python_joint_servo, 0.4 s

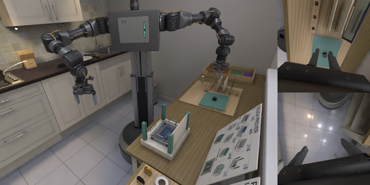R joints 80 36 -102 100 -73 -11 154, 490 -257 937, 0 0 -100, 0 100 0, 110. L joints 83 131 -126 108 -49 -7 35, -5 646 925, 0 0 -100, 47 88 0, 30. Torso joints 869. Base. Camera 1212 241 1413, -86 -19 -47, -18 98 -6
right.servo_j([1.398, 0.621, -1.788, 1.746, -1.281, -0.191, 2.683])
right.gripper.move(0.110)
left.servo_j([1.449, 2.287, -2.195, 1.877, -0.859, -0.118, 0.605])
left.gripper.move(0.030)
torso.move(0.869)
base.move(0.000, 0.000, 0.000)

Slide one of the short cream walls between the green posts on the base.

right.servo_j([1.413, 0.625, -1.782, 1.761, -1.295, -0.181, 2.695])
left.servo_j([1.406, 2.361, -2.233, 1.609, -0.790, 0.090, 0.330])
torso.move(0.861)
